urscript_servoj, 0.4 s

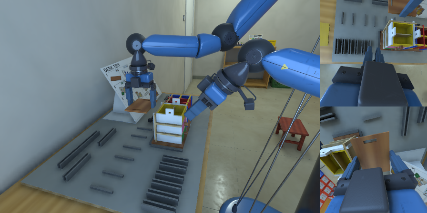R joints -19 36 59 1 -95 -65, 609 -27 982, -1 2 -100, 100 -10 -1, 89. L joints -21 -25 131 -6 -66 9, 406 115 1023, 63 -13 -77, -21 -98 0, 12. Torso joints 825. Base. Camera 383 597 1267, 21 -88 -42, -98 -22 -4
servoj([-0.3349, 0.6221, 1.0357, 0.0204, -1.6564, -1.1359]) # right
rq_move(14) # right
servoj([-0.3625, -0.4306, 2.2780, -0.1065, -1.1560, 0.1599]) # left
rq_move(222) # left
set_torso([0.825])
set_base([0.000, 0.000, 0.0000])

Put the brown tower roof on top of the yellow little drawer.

servoj([-0.4317, 0.4081, 1.5150, 0.0197, -1.9250, -1.0403]) # right
rq_move(40) # right
servoj([-0.3635, -0.4299, 2.2781, -0.1077, -1.1569, 0.1611]) # left
set_base([0.000, 0.000, 0.0001])
